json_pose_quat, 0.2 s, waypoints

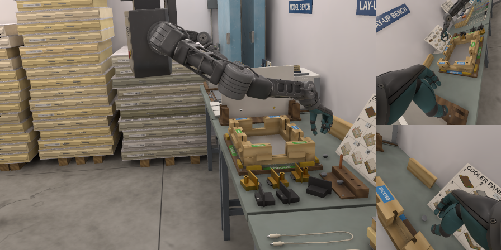R 647 -314 136, 1 4 -100, 98 18 2, 26, tips 15 26 124, 24 67 126, 7 67 125, -10 40 66. L 412 334 296, 0 0 -100, -64 77 0, 53, tips 15 -13 124, 23 -80 125, 6 -81 126, -10 -40 66. Base. Camera -177 -1660 657, 18 94 -30, 98 -21 -6
{"right": {"position": [0.647, -0.314, 0.136], "rotation": [0.007, -0.642, -0.767, -0.017], "gripper": 0.026, "thumb": [0.015, 0.026, 0.124], "index": [0.024, 0.067, 0.126], "middle": [0.007, 0.067, 0.125], "ring": [-0.010, 0.040, 0.066]}, "left": {"position": [0.412, 0.334, 0.296], "rotation": [0.001, 0.340, -0.940, 0.000], "gripper": 0.053, "thumb": [0.015, -0.013, 0.124], "index": [0.023, -0.080, 0.125], "middle": [0.006, -0.081, 0.126], "ring": [-0.010, -0.040, 0.066]}, "base": [0.000, 0.000, 0.000]}

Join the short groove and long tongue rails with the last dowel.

{"right": {"position": [0.647, -0.367, 0.134], "rotation": [0.006, -0.683, -0.730, -0.015], "index": [0.023, 0.067, 0.126]}, "left": {"position": [0.412, 0.335, 0.296], "gripper": 0.052, "thumb": [0.015, -0.012, 0.124], "middle": [0.006, -0.080, 0.126]}}
